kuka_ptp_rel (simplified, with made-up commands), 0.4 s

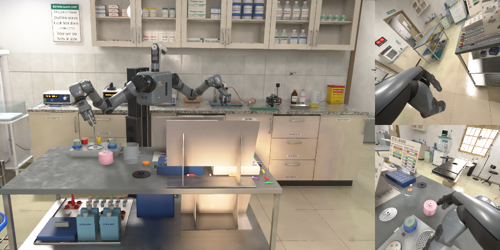R joints -46 23 92 110 86 -96 1, 18 -658 221, 27 31 -91, 65 -76 -6, 96, tips 16 -13 122, 29 106 123, 6 107 125, -13 41 66. L joints 10 57 0 130 56 -83 21, 519 286 222, 1 0 -100, -95 30 -1, 12, tips 17 -27 123, 25 -66 125, 6 -44 75, -13 -40 67. Torso joints 697. Base. Camera 1360 -2064 656, -43 87 -24, 89 45 2

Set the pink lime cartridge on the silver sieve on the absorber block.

R: PTP_REL {A1 2.25, A2 6.17, A3 -9.68, A4 2.54, A5 -12.19, A6 7.21, A7 4.87}
R: SET_thumb({thumb_x -0.1, thumb_y 1.4, thumb_z 0.2})
R: SET_index({index_x 0.0, index_y -1.0, index_z 0.3})
R: SET_middle({middle_x 0.0, middle_y -2.5, middle_z 0.0})
L: PTP_REL {A1 -0.11, A2 0.01, A3 0.12, A4 0.13, A5 0.02, A6 -0.03, A7 0.02}
L: GRIP(12.2)
